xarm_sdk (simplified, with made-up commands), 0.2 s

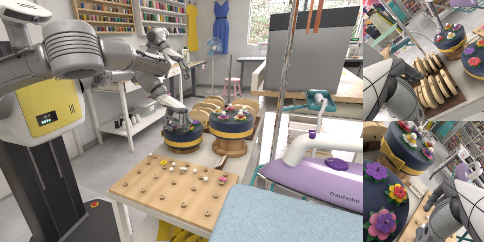R 547 157 124, 1 -16 -99, 100 3 1, 21, tips 15 25 122, 17 76 124, 7 47 80, -11 43 71. L 402 502 270, 0 0 -100, -100 0 0, 104, tips 9 10 133, 25 -112 135, 6 -113 135, -11 -113 131. Base. Camera 831 -468 452, -36 85 -38, 93 37 -5
right.set_servo_cartesian([547.3, 157.1, 124.1, 179.5, 9.5, 91.4])
right.set_gripper_position(169)
right.move_thumb(15.5, 25.0, 122.4)
right.move_index(17.1, 76.4, 123.6)
right.move_middle(7.0, 47.1, 79.9)
right.move_ring(-10.5, 43.2, 71.2)
left.set_servo_cartesian([402.4, 501.5, 269.9, 179.9, -0.1, -90.0])
left.set_gripper_position(850)
left.move_thumb(8.8, 9.9, 133.1)
left.move_index(24.9, -112.5, 134.8)
left.move_middle(6.5, -112.6, 135.3)
left.move_ring(-11.4, -113.2, 131.3)
base.move(0.0, 0.0, 0.0)

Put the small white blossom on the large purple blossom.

right.set_servo_cartesian([573.1, 122.5, 106.4, 180.9, 14.0, 98.7])
right.set_gripper_position(171)
right.move_thumb(15.6, 25.7, 122.3)
right.move_index(17.0, 76.6, 123.7)
right.move_middle(7.0, 46.9, 79.3)
right.move_ring(-10.4, 43.2, 70.8)
left.set_servo_cartesian([402.4, 501.8, 269.7, 179.9, 0.0, -90.0])
base.move(-0.1, 0.0, 0.0)
